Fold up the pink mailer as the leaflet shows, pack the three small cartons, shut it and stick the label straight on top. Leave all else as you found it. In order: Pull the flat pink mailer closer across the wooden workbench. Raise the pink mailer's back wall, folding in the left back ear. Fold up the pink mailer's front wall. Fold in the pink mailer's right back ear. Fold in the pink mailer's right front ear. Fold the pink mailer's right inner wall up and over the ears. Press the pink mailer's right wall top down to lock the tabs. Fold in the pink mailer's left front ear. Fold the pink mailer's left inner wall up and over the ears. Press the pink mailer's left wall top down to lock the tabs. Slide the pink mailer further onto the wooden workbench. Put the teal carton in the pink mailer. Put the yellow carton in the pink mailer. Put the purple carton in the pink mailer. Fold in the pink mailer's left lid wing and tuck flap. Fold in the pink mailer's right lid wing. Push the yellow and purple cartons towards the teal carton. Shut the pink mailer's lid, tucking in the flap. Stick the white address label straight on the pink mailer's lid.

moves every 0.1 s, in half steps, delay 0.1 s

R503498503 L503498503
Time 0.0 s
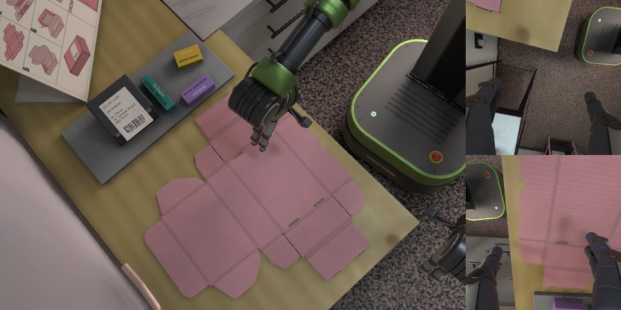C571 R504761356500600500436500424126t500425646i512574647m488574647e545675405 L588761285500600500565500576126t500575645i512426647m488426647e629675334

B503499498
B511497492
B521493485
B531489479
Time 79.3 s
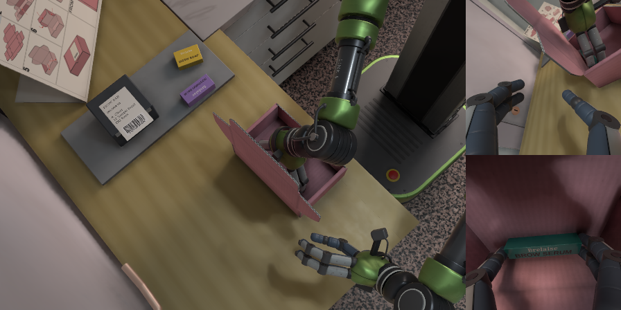C571 R500771326475594476568500427107t500437646i512561647m488561647e549691406 L517742283412521542539583540059t500539646i512463647m488462647e605687321

R500492504t500499500i500500501m500500501
R501470504t500498500i500502500m500502500
R501440504t500497500i500502500m500502500
R501412504t500497500i500503500m500503500
R501402504m500503500
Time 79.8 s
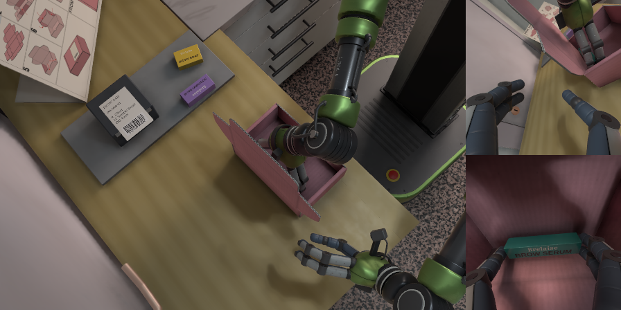C571 R500768326475594477568500427111t500435645i512562647m488562647e549692407 L517742283412521542539583540059t500539646i512463647m488462647e605687321

R501428504i500503500
hold
R499490503m500501500
hold
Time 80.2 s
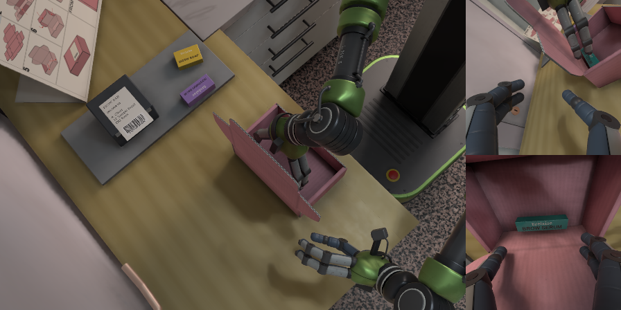C571 R501754326475594476568500427117t500432645i512566647m488566647e550694410 L517742283412521542539583540059t500539646i512463647m488462647e605687321

hold
hold
hold
R501498504
hold
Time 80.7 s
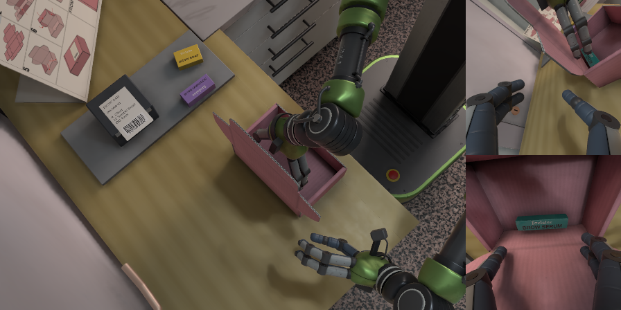C571 R500753326475594477568500427117t500432645i512567647m488567647e550694410 L517742283412521542539583540059t500539646i512463647m488462647e605687321

R500498504
hold
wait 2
R470494545t500505500i500496500m500497500
R440490586498502501500t500512500i500488500m500489500
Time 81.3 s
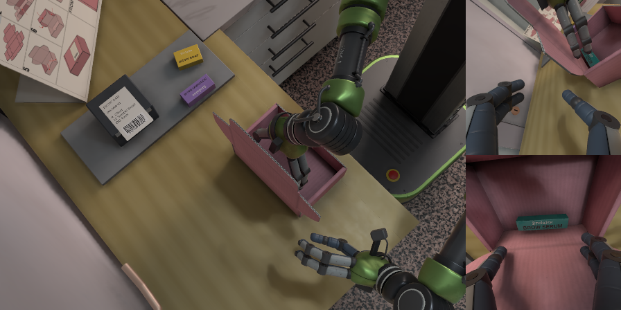C571 R500753326475594477568500427117t500432645i512567647m488567647e550694410 L517742283412521542539583540059t500539646i512463647m488462647e605687321

R419490620498506501500t500512500
R414490626500510500500t500512500i500489500m500490500 L500496506500500500500
R415492628501512502500t500512500i500489500m500489500
R416494625501512502500t500512500i500488500m500489500 L501498502
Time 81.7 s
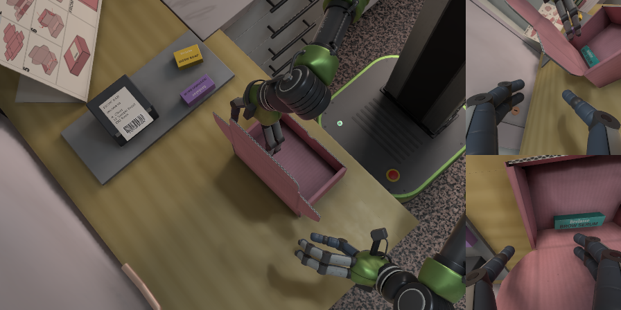C571 R486751346474594477566499424090t500447646i512553647m488555647e549698423 L517742283412521542539583540059t500539646i512463647m488462647e605687321

R418498624501514502500t500510500i500488500m500489500
R418498622500516500500t500505500i500495500m500496500
R420502624500518500500t500503500i500496500m500496500
R421506625501520502500t500501500i500499500m500500499
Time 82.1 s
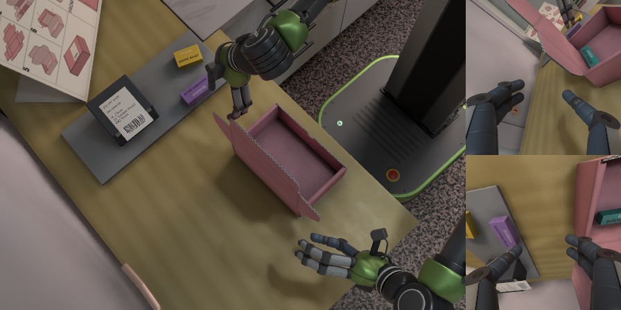C571 R471751368473594479559499419069t500458646i512542647m488544647e550700433 L517742283412521542539583540059t500539646i512463647m488462647e604687321

R423512627501524502500t500505500i500496500m500497500
R423518627503528501500t500501500i500498500m500497500
R425522626503532501500t500503500i500498500
R431524618501532502500t500498500i500500499m500498500
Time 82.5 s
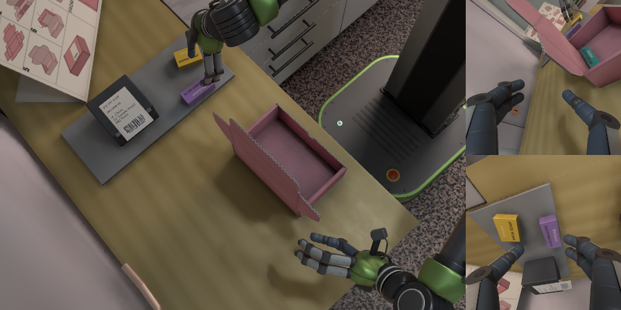C571 R457754391470594484546499411063t500460646i512540647m488541647e550701438 L517742283412521542539583540059t500539646i512463647m488462647e604687321

R452518582501522502500i500501500
Ri500501500
R496502512
hold
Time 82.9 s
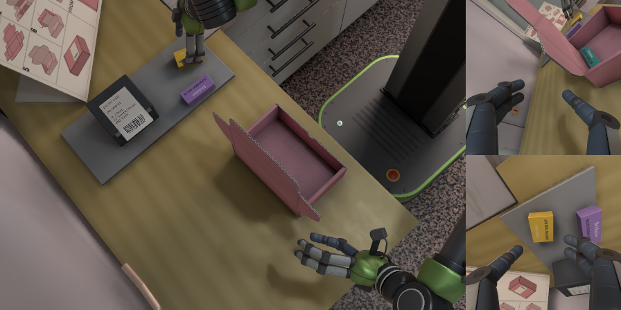C571 R448757404468594488535500406064t500459646i512540647m488540647e547701439 L517742283412521542539583540059t500539646i512463647m488462647e604687321

hold
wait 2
R502498499
hold
R502498499
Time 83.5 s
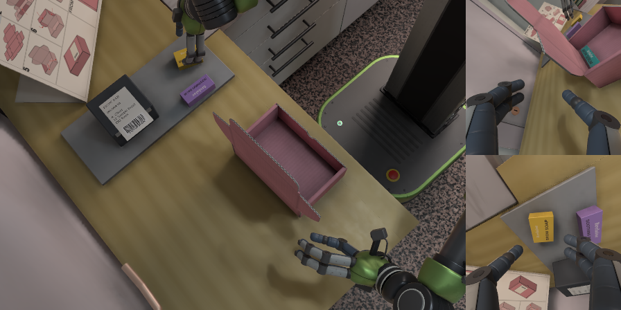C571 R449757404467594488535500406064t500459646i512540647m488540647e547701439 L517742283412521542539583540059t500539646i512463647m488462647e604687321

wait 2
R503520501t500505500i500495500m500495500
R503538501
R503550503500502500500t500505500i500495500m500495500
R501548504t500505500i500495500m500495500
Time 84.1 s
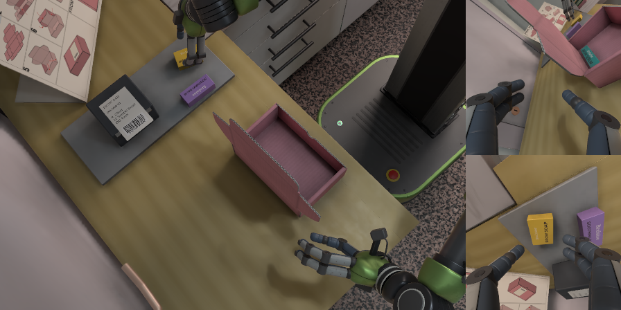C571 R449760404467594488535500406058t500462646i512537647m488537647e547701439 L517742283412521542539583540059t500539646i512463647m488462647e604687321

R501540502t500505500i500495500m500495500
R501530502t500505500i500495500m500495500
R503516501t500505500i500495500m500495500
Rt500505500i500495500m500495500
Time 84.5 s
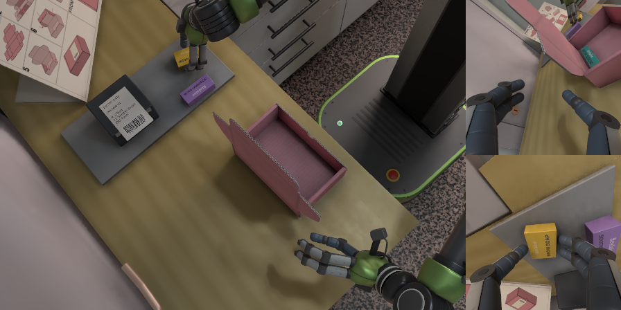C571 R449767404467594488534500406047t500468646i512532647m488532647e546701439 L517742283412521542539583540059t500539646i512463647m488462647e604687321

Rt500505500i500495500m500495500
R501490502t500501500i500499500m500499500
R501462502t500505499i500497499m500497499
R505434496500498500500t500508497i500494498m500494498
